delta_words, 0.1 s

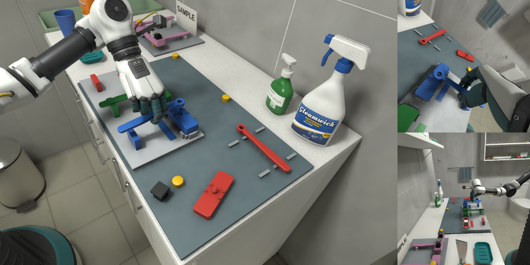R -92 394 444, 0 100 0, 61 0 -79, 12, tips 15 33 124, 23 59 125, 6 60 126, -10 43 56, -22 42 51. Base. Camera 485, 3 71 70, 100 -4 0

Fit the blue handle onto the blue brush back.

R down 4 near 2 tipaway 0 close 12t502520493i499491497m499489495r500500500l501499501 B500500500
